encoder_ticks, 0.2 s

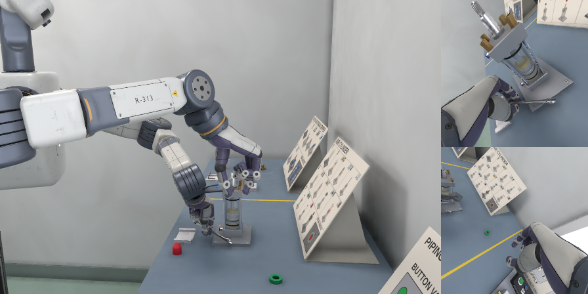R joints 129 83 -121 117 82 -61 26, 500 -370 273, 0 0 -100, 98 17 0, 12, tips 15 28 124, 16 66 126, 7 44 74, -10 40 66, -22 39 60. L joints 72 -2 -101 78 52 -110 146, 512 -14 32, 2 4 -100, -43 -90 -4, 0, tips 15 -45 121, 23 -51 124, 6 -53 123, -10 -40 61, -21 -40 55. Torso joints 711. Base. Camera 278 -1102 517, 24 95 -20, 97 -25 -1
3514,2991,667,3377,2980,1357,2348,12,15,28,124,16,66,126,7,44,74,-10,40,66,-22,39,60,2862,2030,904,2931,2640,797,3708,0,15,-45,121,23,-51,124,6,-53,123,-10,-40,61,-21,-40,55,711,0,0,2048

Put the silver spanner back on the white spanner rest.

3515,2991,668,3377,2981,1356,2348,12,15,28,124,15,66,126,6,43,73,-10,40,66,-21,39,60,2882,2031,893,2941,2664,799,3718,0,17,-49,120,23,-49,123,6,-51,122,-10,-40,58,-21,-40,53,711,0,0,2048
